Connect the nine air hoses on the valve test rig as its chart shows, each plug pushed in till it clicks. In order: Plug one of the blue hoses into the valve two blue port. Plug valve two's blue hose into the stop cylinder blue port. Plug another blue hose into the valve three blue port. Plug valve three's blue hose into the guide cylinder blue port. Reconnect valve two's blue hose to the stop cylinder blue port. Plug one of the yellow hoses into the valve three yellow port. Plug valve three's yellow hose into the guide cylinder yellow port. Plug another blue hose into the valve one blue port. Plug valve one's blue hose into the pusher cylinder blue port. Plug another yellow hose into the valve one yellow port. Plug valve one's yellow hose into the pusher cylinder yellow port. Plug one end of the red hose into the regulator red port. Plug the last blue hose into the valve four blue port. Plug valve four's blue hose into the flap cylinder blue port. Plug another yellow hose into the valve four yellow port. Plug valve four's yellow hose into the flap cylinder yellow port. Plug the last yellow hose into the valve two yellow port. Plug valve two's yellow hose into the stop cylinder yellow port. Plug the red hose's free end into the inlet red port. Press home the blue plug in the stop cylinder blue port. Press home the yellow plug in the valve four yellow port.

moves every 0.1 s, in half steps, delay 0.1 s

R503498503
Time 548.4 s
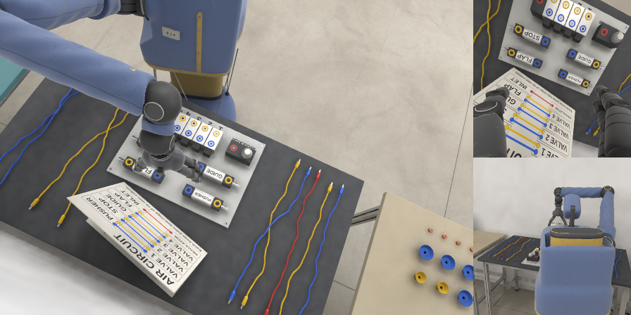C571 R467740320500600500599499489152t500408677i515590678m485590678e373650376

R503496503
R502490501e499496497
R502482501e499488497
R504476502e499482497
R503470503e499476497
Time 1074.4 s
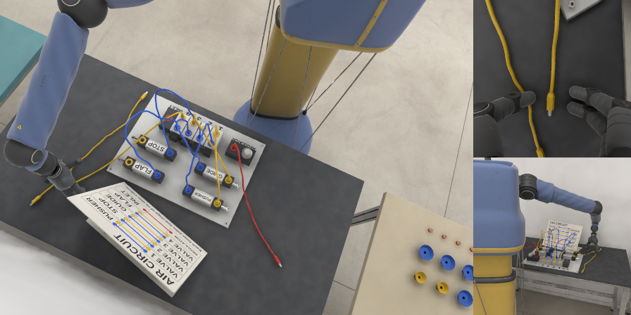C571 R371809328499600500554500416056t500460664i515538666m485538666e416675417

Rt500502498i500496494m500496494
R504486502t500505494i500495494m500495494
R504476502i500495495m500495495
R502470501i500496499m500496499
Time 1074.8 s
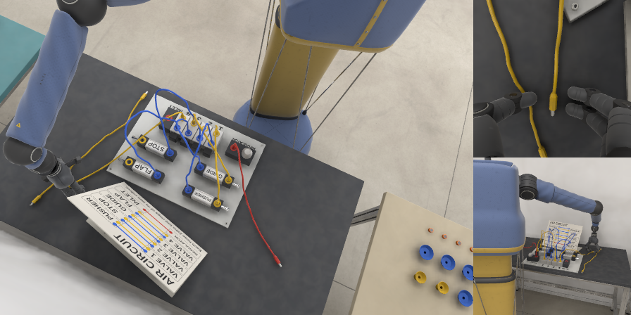C571 R371808328499600500554500416046t500465659i515534660m485534660e415674418

R502472501
R504472500t500501500i500498500m500498500
R504474500t500502501
Rt500499501i500499499m500499499
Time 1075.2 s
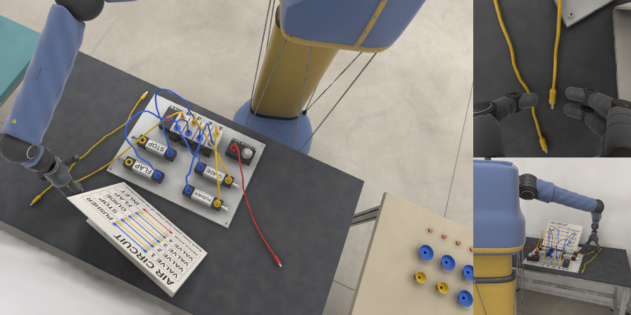C571 R371803328499600499554500416042t500466658i515531660m485531660e414671419

R502496501t500504499i500496499m500496499
Rt500502500i500499500m500499500e506506481
Ri500501500m500501500
hold
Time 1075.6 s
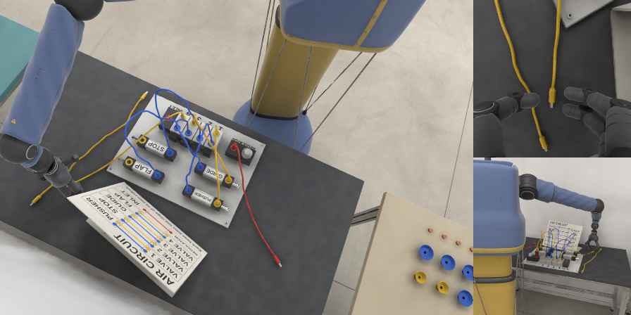C571 R371803328499600500554500416039t500468659i515529660m485529660e414670418

R503496503m500501500
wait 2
R504506502t500505500i500495500m500495500
R506518502500498500500
R507524503t500505499m500495500
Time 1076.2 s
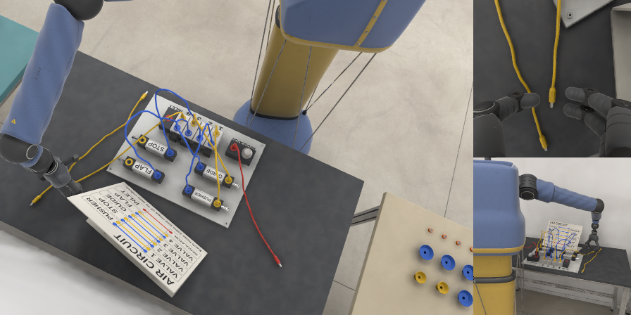C571 R371804328500600500554500416035t500471659i515529660m485528660e415672418

R506520502499498502500t500503500i500495500m500495500
R504518502
R503516503t500502500
R504512502t500499499
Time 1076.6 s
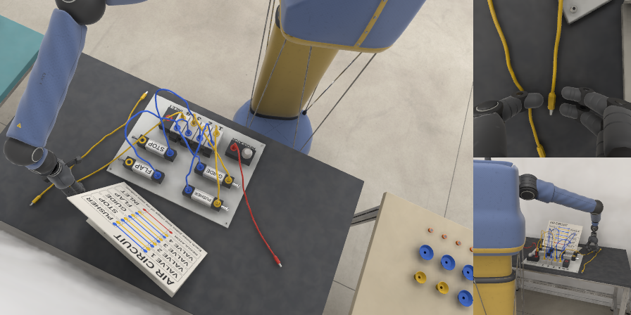C571 R372809328499600500555500417026t500474659i515523660m485523660e416674417

R503508503t500502498i500498499m500497499
R503506503t500500499i500499500m500499500
R501502503t500503499i500497499m500497499
Rt500501501i500501501m500502501
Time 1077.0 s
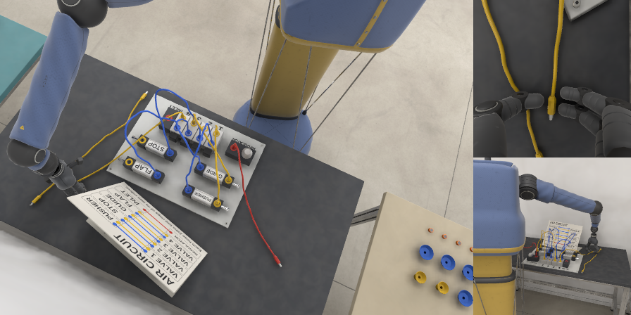C571 R372812328499600500555500417023t500475657i515522659m485521659e416675416

R504498502t500503501i500497501m500497501
Rt500504501i500496501m500496501
Rt500504501
Rt500504500i500496500m500495500
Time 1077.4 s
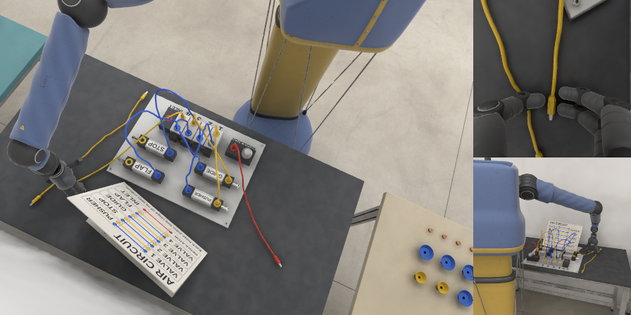C571 R372811328499600499555500417017t500479658i515518660m485518660e416675416

Rt500504500i500495500m500495500
Rt500504500m500495500
Rt500504500i500496500m500499500
Rt500498500i500496500m500501500
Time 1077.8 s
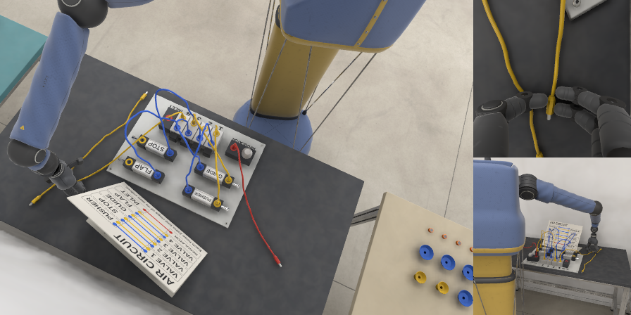C571 R372811328499600500555500417009t500482659i515514660m485514660e416675416

Ri500495500
Ri500495500
Ri500495500
Ri500495500
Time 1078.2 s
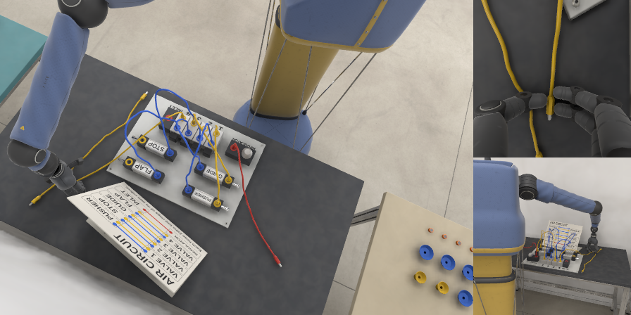C571 R372811328499600500555500417009t500480658i515510660m485514660e416675416

Ri500495500
Ri500495500
Rt500502500i500499500
Rt500505499i500498499m500497499
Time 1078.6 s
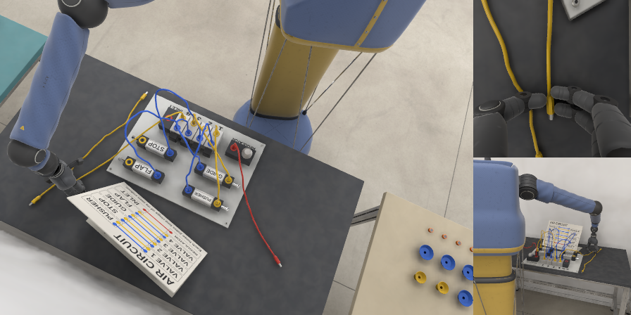C571 R372811328499600500555500417009t500479659i515506660m485515660e416675416

Rt500508497i500496497m500495498
Rt500510496i500494497m500493497
hold
Ri500494497
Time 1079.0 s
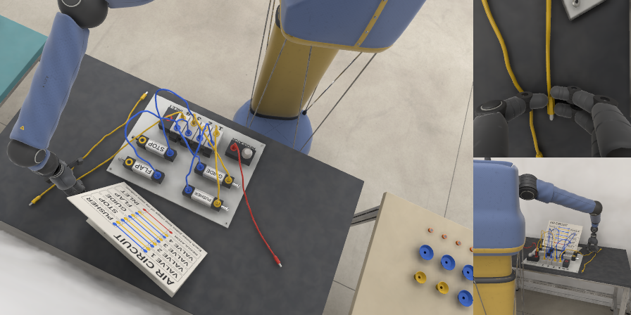C571 R372812328499600500555500417005t500482658i515506660m485514660e416675416

Rm500493497
hold
Rt500508496
Rt500510495i500492496m500492496
R503494503t500515492i500488493m500487494
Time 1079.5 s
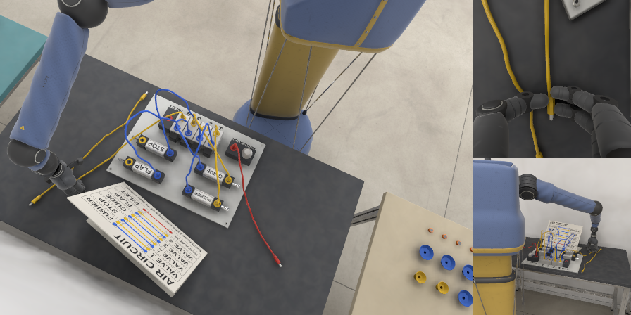C571 R372812328499600499555500417005t500483658i515506660m485514660e416675416

R503488503t500517490i500486492m500485493
R501482503t500517490m500485492
R502476505i500486491m500485492
R504472528i500486491
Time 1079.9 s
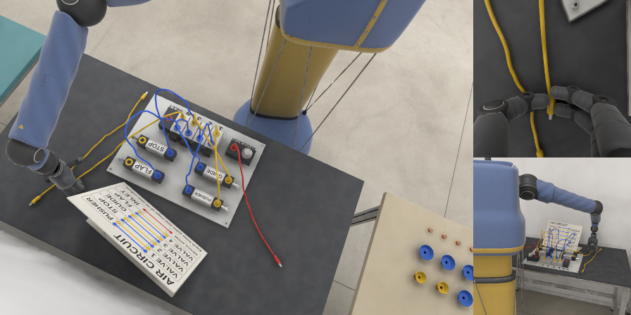C571 R372809328499600500555500417002t500485658i515505660m485513660e415674417

R506470552498502499500
R508468568492506492500
R511462567485508483500
R511460557480512476500
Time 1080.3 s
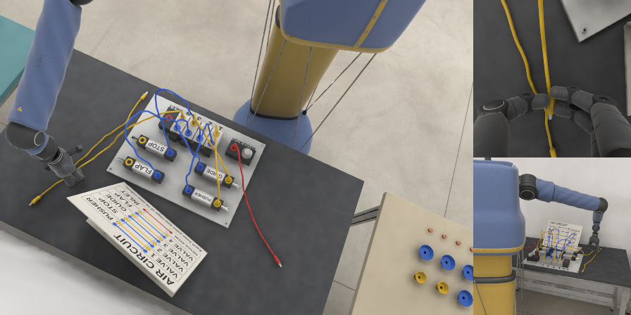C571 R373803340503600495552494415002t500485658i515505660m485513660e410664433

R514462545475514472500
R514468534476514470500
R512470529476512468500
R511472524478510465500
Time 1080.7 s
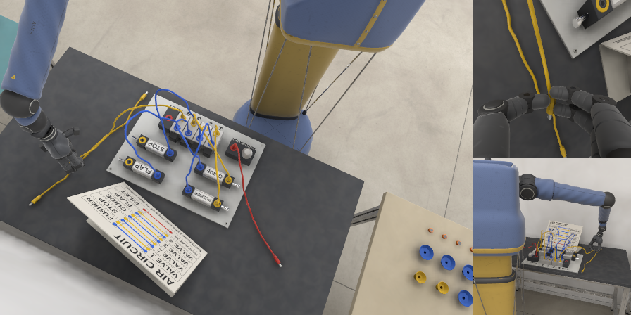C571 R376797347521595478540471413001t500485657i515505660m485513660e407653446

R512472523478510465500
R513474521478508465500
R512474523478508465500
R514474519481508464500
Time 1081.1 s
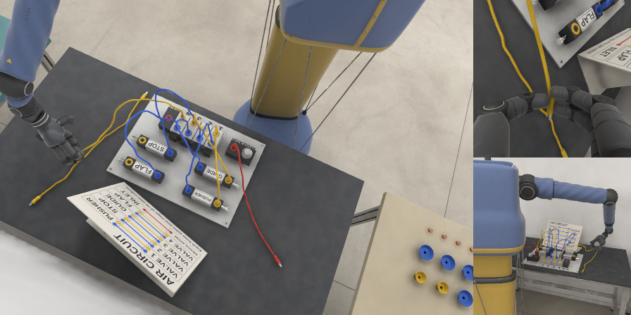C571 R379791350541583463525450417001t500485657i515505660m485513660e407649452

R514472519481508462500
R515472515481508462500
R515474515482506464500
R515476515485504468500
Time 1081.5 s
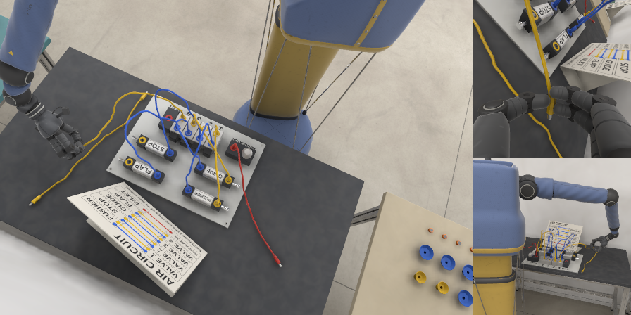C571 R383786353558565451507437423001t500485658i515505660m485513660e407650454

R514478513488504471500
R515482511489504474500
R515482511490504472500
R515480511490504472500
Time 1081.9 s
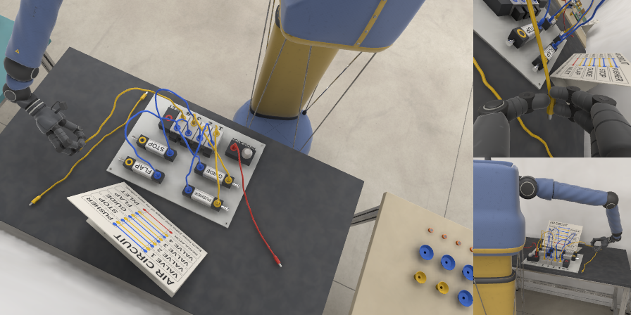C571 R386782354568549446492432428001t500485658i515505660m485513660e408656456

R517478511492504473500
R521476513492502468500
R523470512492502462500
R526468511495504461500e530600526
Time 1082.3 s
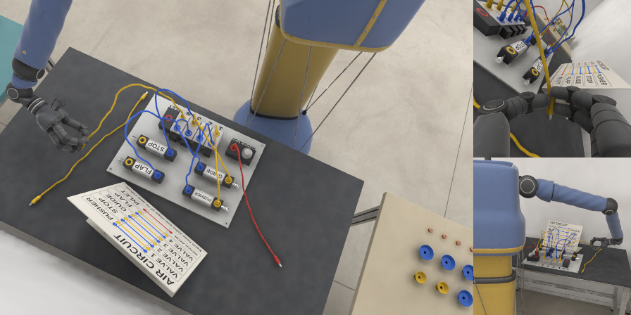C571 R389776355576531443476432431001t500485658i515505660m485513660e410668461

R530466511497504460500e530596526
R535466510500504459500e529586530
R536462507503504458500
R539462506506504459500
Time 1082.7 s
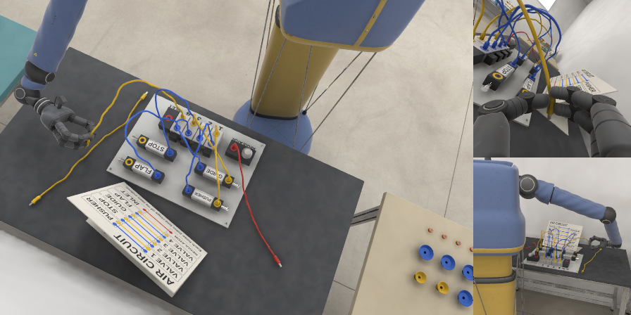C571 R396769356580509441456442431001t500485658i515505660m485513660e415680468

R540462504509504463500
R541464500515506465500
R542464498518508467500
R543468496522508468500
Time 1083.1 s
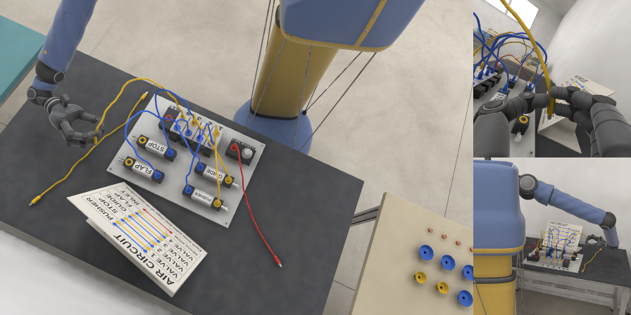C571 R404762355578495438441463428001t500485658i515505660m485513660e418685479

R544472494524508469500
R542476492525510471500
R542484492526512474500
R543492490526514479500
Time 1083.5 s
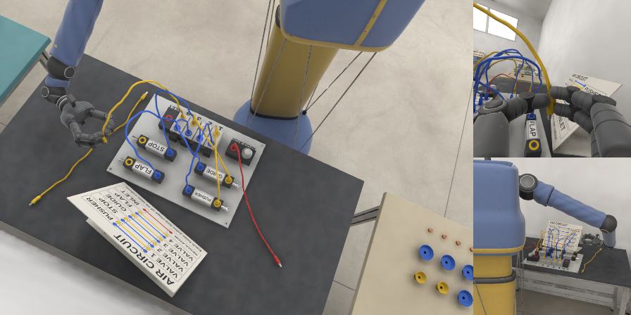C571 R413758353572492431431490429001t500485658i515505660m485513660e422687490

R544502488527516481500
R540516487527522492500e516500544
R539534484524524504500
R534560482517518507500
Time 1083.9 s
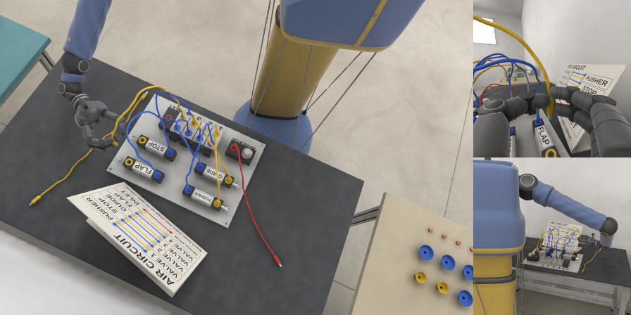C571 R421762349561501421421508439001t500485658i515505660m485513660e426687500

R526584479507510505500
R517592481
R510580487t500516490i500486491m500485492
R505560493
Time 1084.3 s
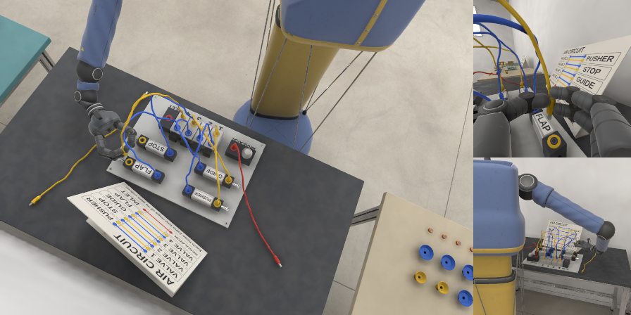C571 R424780345558503418418508443001t500485658i515505660m485512660e429697495

R503540497
R503520499
hold
hold
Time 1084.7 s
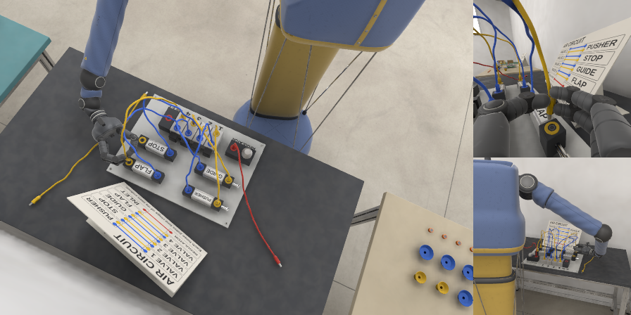C571 R424786345557504418418508443001t500485658i515505660m485512660e429701492

hold
hold
hold
hold
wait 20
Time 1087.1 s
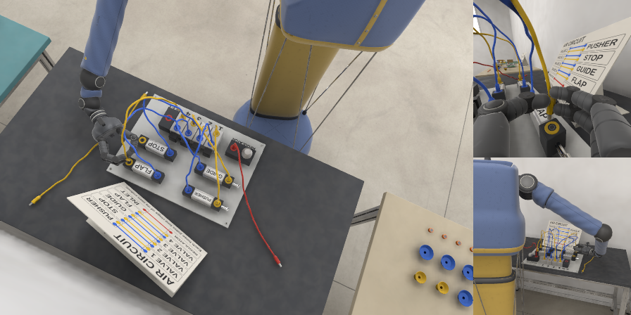C571 R424786345557504418418508443001t500485658i515505660m485512660e429701492

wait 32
R503502503495500507500
R502506505488500512500
R500508504487500514500
R501506503487500514500
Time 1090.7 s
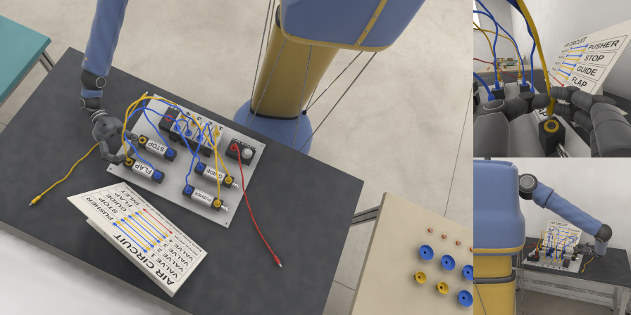C571 R424787345557503418418501443001t500485658i515505660m485512660e430702491

R502508501492500510500
R502510501
R502510501
R504508502
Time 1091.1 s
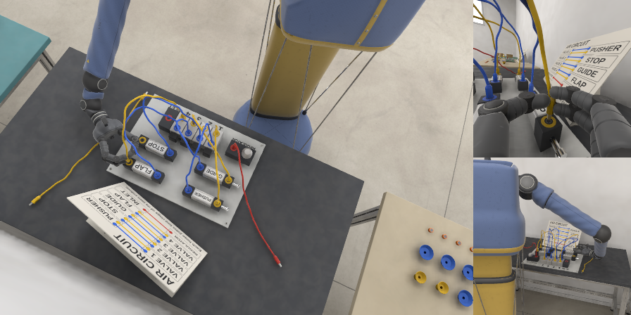C571 R424790345557503418418494443001t500485658i515505660m485512660e430703490

R504508502
R503512503t500517490
R503516503i500485491
R503518503
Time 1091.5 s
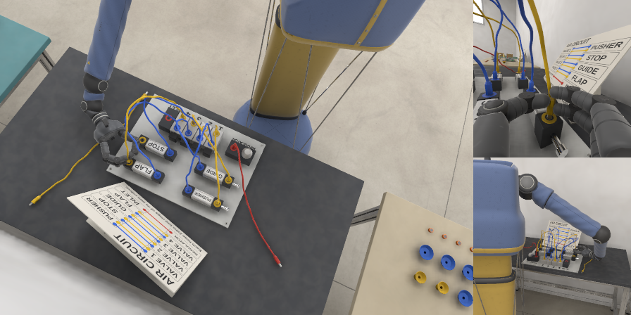C571 R424792345557503418418493443001t500485658i515505660m485512660e431705489

R504518502
R504522502m500485492
R502522501
hold
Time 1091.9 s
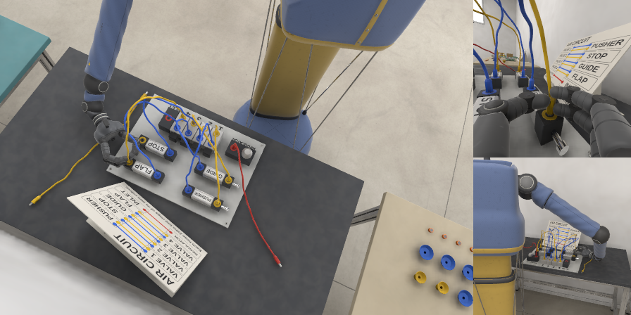C571 R424794345557503418418493443001t500485658i515505660m485512660e431706487

hold
hold
R504508502
R504500500
R504496500
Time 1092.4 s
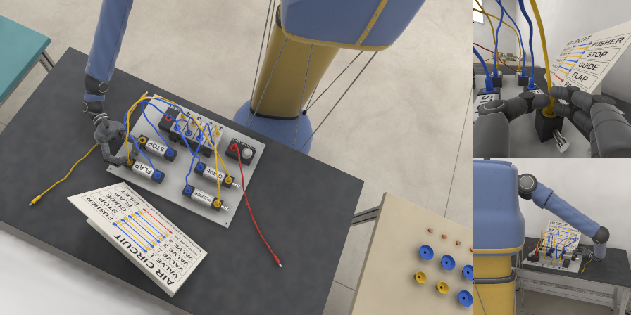C571 R424793345557503418418493443001t500485658i515505660m485512660e431706488

R504494500
R504494500
hold
hold
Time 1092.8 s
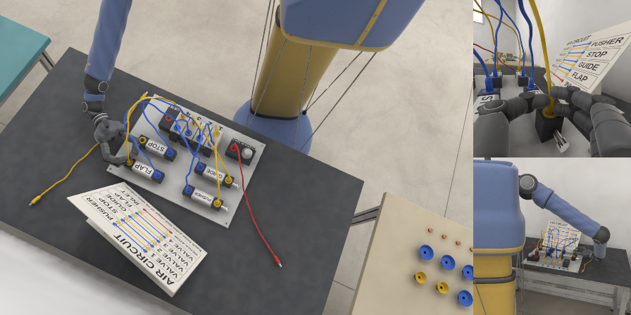C571 R424793345557503418418494443001t500485658i515505660m485512660e431705489

R504498500
R504502500
hold
Rm500485492
Rt500511493i500492494m500491495
Rt500500498i500506498m500502499
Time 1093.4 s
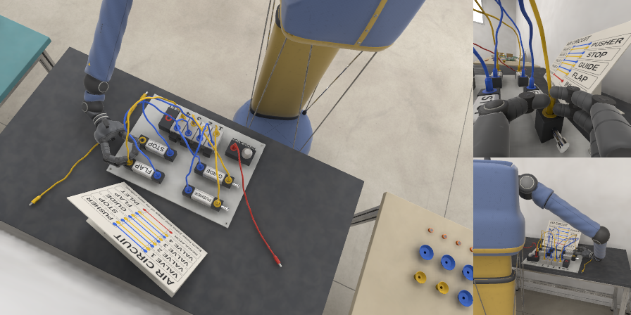C571 R424793345557503418418494443001t500485658i515505660m485512660e431706488

Rt500492500i500514499m500509500
Rt500491501i500516499m500511500
Rt500491501i500514500m500510501
Rt500496501i500507501m500505501
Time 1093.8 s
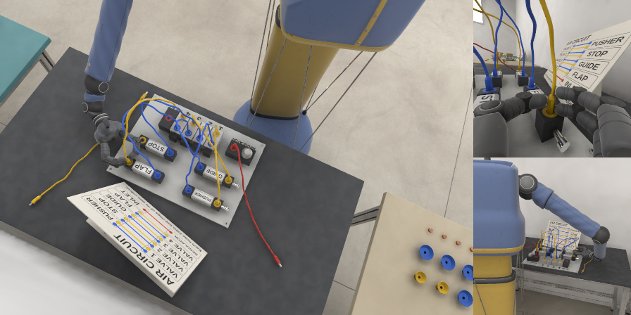C571 R424794345557503418418494443020t500478658i515520659m485521660e431706488

Rt500499500i500501500
R501494503i500499500m500502500
R496490509
R490484519m500501500
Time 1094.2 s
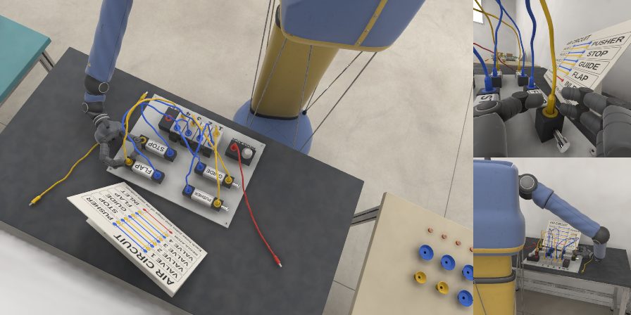C571 R424794345557503418418494443026t500475658i515524660m485524660e431705489

R481476535m500499500
R471470548e491474520
R462464560
R455458559t500495500i500505500m500504500
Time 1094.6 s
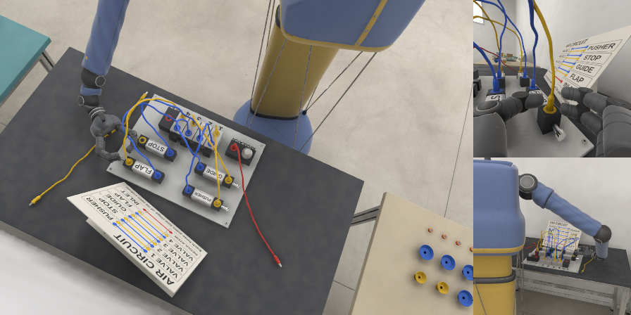C571 R418789353557503418418494443026t500475658i515523660m485524660e429699494

R453458528500500500500t500488502i500513503m500513503
R451460492504498500500t500486508i500514509m500514509
R429458477518492499500t500486512i500510509
R407460485530488500500t500491509i500508508m500508508
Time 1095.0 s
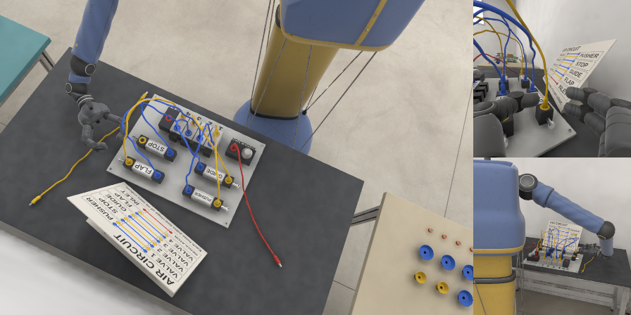C571 R408781357558506419419495442051t500463664i515536666m485536666e425691493

R392464500536486502500
R397472513537486505500t500496503
R409476520534490508500t500499501i500501501m500501501
R423480524531492509500
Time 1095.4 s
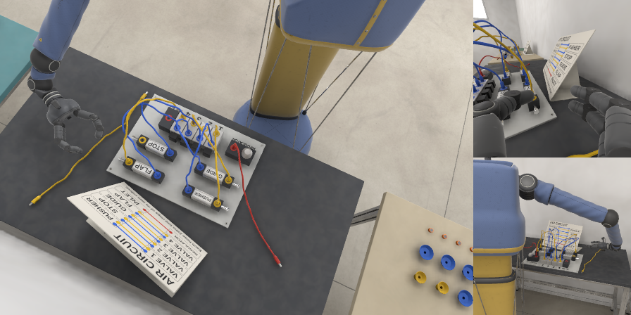C571 R386776357565525428424510435065t500455672i515542672m485542672e414673476

R432484528528494510500t500502498
R436482529527498509500t500501499
R441486532525502508500
R443488532525504508500
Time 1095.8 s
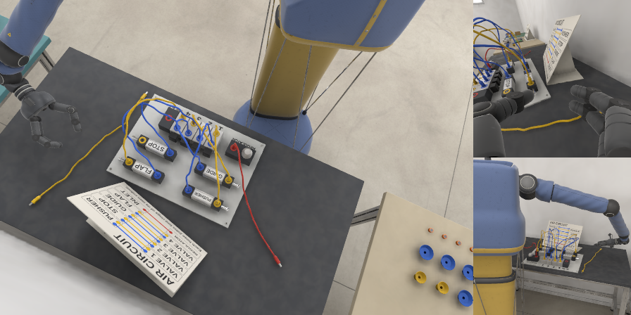C571 R370774363565542436425519436064t500456671i515542672m485543672e409662465

R436486538527510509500
R428484548528518510500
R440488549525520508500
R458488539517520505500
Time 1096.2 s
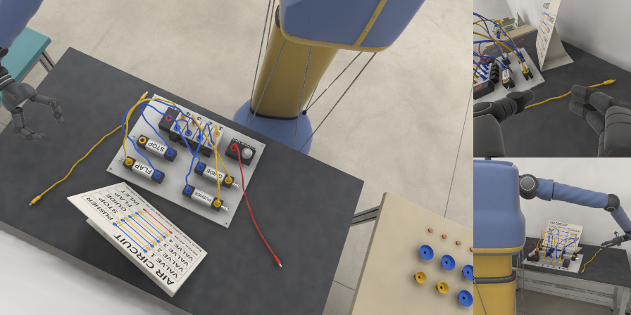C571 R354773370556557440419525448064t500456671i515542672m485543672e408655461

R472490531514520504500
R473492532512520503500
R464490539514526504500
R456490547516534503500e505526528
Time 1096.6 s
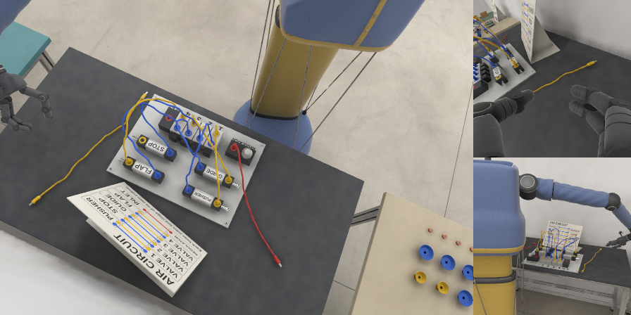C571 R345773376546564439412528463064t500456671i515542672m485543672e408655465

R454492557517538501500
R460494555513536499500
R466496549512530498500
R473496543509524499500
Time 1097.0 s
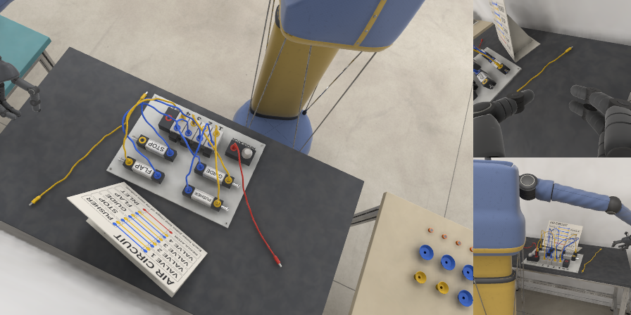C571 R333774386530571436405531490064t500456671i515542672m485543672e411661475

R480496537506516500500
R488498529
R496496516
hold
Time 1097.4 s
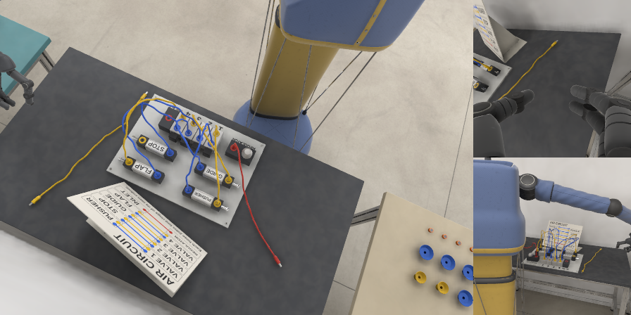C571 R328774393524573436405532500064t500456671i515542672m485543672e411662476

hold
R512494503500502500500
hold
hold
